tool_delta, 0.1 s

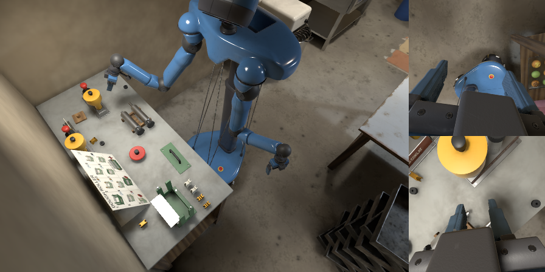R -585 1135 1035, -47 88 -6, -13 0 99, 39. L 443 1325 555, 6 100 -6, -94 4 -33, 94. Base. Camera 1380, 1 86 51, 100 -1 0

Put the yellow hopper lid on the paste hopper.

R498500501499499501500 L500501500 B500500500
